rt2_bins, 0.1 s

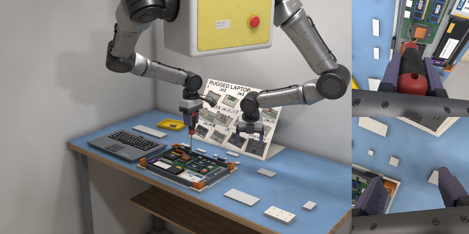R 172 -283 119, 14 -11 -98, -62 -79 0, 82. L 335 -101 183, 0 1 -100, -37 93 1, 31. Base. Camera -1137 776 829, 82 -45 -34, -48 -88 -1

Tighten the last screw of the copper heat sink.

0 128 128 128 128 128 128 34 128 128 128 128 128 82 195 128 128 128
